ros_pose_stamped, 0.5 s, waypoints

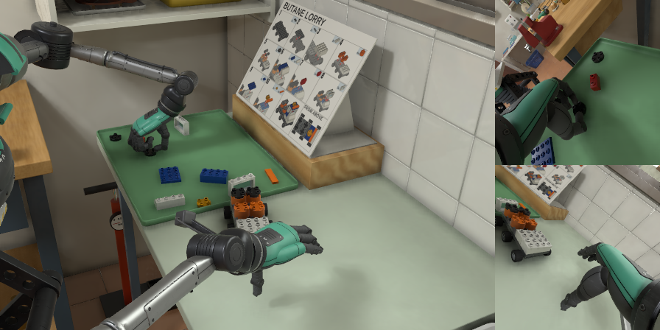R 567 -95 65, 26 29 -92, 77 52 38, 96, tips 15 -12 123, 21 106 124, 4 106 125, -13 107 122, -28 104 102. L 339 456 8, 1 1 -100, 100 0 1, 9, tips 17 -28 107, 18 -62 108, 6 -44 74, -10 -40 66, -21 -39 59. Base. Camera 391 -802 674, 14 86 -49, 99 -16 1
right_pose: {position: {x: 0.5669, y: -0.0953, z: 0.0647}, orientation: {x: 0.453, y: 0.869, z: 0.191, w: 0.051}}
right_gripper: {position: 0.0960}
right_thumb: {thumb_x: 0.0150, thumb_y: -0.0120, thumb_z: 0.1231}
right_index: {index_x: 0.0211, index_y: 0.1057, index_z: 0.1242}
right_middle: {middle_x: 0.0040, middle_y: 0.1064, middle_z: 0.1253}
right_ring: {ring_x: -0.0125, ring_y: 0.1067, ring_z: 0.1216}
right_little: {little_x: -0.0281, little_y: 0.1044, little_z: 0.1022}
left_pose: {position: {x: 0.3391, y: 0.4561, z: 0.0082}, orientation: {x: -0.709, y: -0.705, z: -0.004, w: 0.000}}
left_gripper: {position: 0.0095}
left_thumb: {thumb_x: 0.0172, thumb_y: -0.0283, thumb_z: 0.1072}
left_index: {index_x: 0.0182, index_y: -0.0618, index_z: 0.1085}
left_middle: {middle_x: 0.0065, middle_y: -0.0438, middle_z: 0.0744}
left_ring: {ring_x: -0.0096, ring_y: -0.0403, ring_z: 0.0656}
left_little: {little_x: -0.0213, little_y: -0.0392, little_z: 0.0593}
base: {forward: 0.0000, left: 0.0000, turn_left: 0.000}

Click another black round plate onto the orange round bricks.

right_pose: {position: {x: 0.5671, y: -0.0952, z: 0.0645}, orientation: {x: 0.453, y: 0.869, z: 0.191, w: 0.051}}
right_ring: {ring_x: -0.0126, ring_y: 0.1067, ring_z: 0.1216}
left_pose: {position: {x: 0.3404, y: 0.4550, z: 0.0130}, orientation: {x: -0.706, y: -0.708, z: -0.004, w: 0.000}}
left_gripper: {position: 0.0000}
left_thumb: {thumb_x: 0.0182, thumb_y: -0.0318, thumb_z: 0.1057}
left_index: {index_x: 0.0190, index_y: -0.0577, index_z: 0.1071}
left_middle: {middle_x: 0.0065, middle_y: -0.0438, middle_z: 0.0696}
left_ring: {ring_x: -0.0095, ring_y: -0.0403, ring_z: 0.0614}
left_little: {little_x: -0.0213, little_y: -0.0392, little_z: 0.0564}
